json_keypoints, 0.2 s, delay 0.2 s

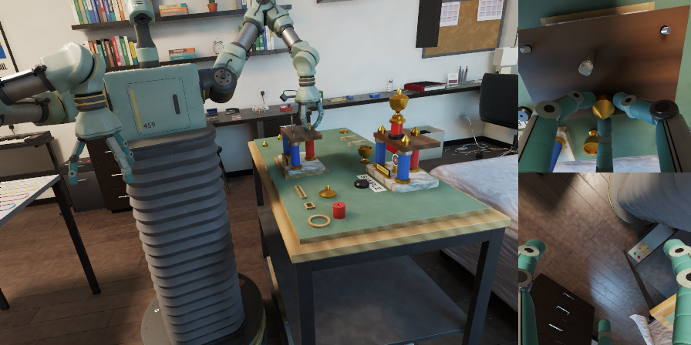R 354 -147 233, 0 0 -100, 0 100 0, 142, tips 0 -82 147, 71 41 147, -71 41 147. L 89 526 179, 0 0 -100, -98 -18 0, 25, tips 0 20 147, 18 -11 147, -18 -11 146. Base. Camera 1116 -33 463, -88 29 -37, 35 93 -10
{"right": {"points": [354.6, -146.8, 353.4, 354.2, -227.8, 233.3, 354.5, -65.7, 233.4], "thumb": [0.0, -81.8, 146.7], "index": [70.7, 40.8, 146.7], "middle": [-70.7, 40.8, 146.7]}, "left": {"points": [88.9, 525.9, 299.0, 66.3, 521.6, 179.1, 111.0, 529.7, 179.0], "thumb": [0.0, 20.2, 146.7], "index": [17.8, -10.8, 147.2], "middle": [-18.3, -10.6, 146.4]}, "base": [0.0, 0.0, 0.000]}

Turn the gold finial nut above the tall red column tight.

{"right": {"points": [354.6, -146.7, 353.3, 354.2, -227.6, 233.3, 354.5, -65.5, 233.4]}, "left": {"points": [89.0, 525.9, 299.0, 76.1, 523.4, 179.1, 101.4, 527.9, 179.0], "thumb": [0.0, 7.4, 141.3], "index": [0.6, -0.6, 138.5], "middle": [-3.1, -2.2, 138.9]}, "base": [-0.1, -0.1, 0.000]}
